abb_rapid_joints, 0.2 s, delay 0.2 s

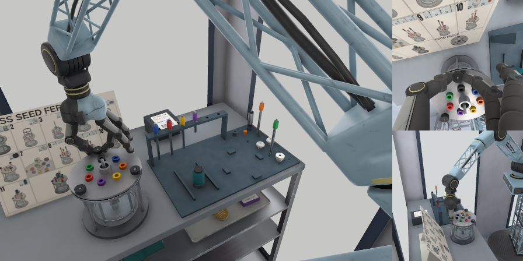R joints -40 48 -1 83 -1 50 126, 658 482 196, 0 -3 -100, 7 -100 3, 19, tips 0 -22 174, 30 94 176, 0 20 177, -30 95 176. Torso joints 647. Camera 2 285 690, 81 -12 -58, -16 -99 -1
MoveAbsJ [-39.7,47.5,-0.7,83.4,-0.9,50.3,125.6], vmax, fine, tool0;
g_MoveTo 18.9;
Set_thumb [0.0,-22.1,174.2];
Set_index [30.3,94.2,175.9];
Set_middle [0.0,20.1,176.8];
Set_ring [-30.3,95.3,176.0];
Set_torso [647.0];

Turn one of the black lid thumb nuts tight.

MoveAbsJ [-39.9,47.6,-1.0,83.3,-0.6,50.4,126.6], vmax, fine, tool0;
g_MoveTo 23.7;
Set_thumb [0.0,-25.6,174.5];
Set_index [30.3,95.3,175.4];
Set_middle [0.0,23.6,177.2];
Set_ring [-30.3,96.5,175.5];
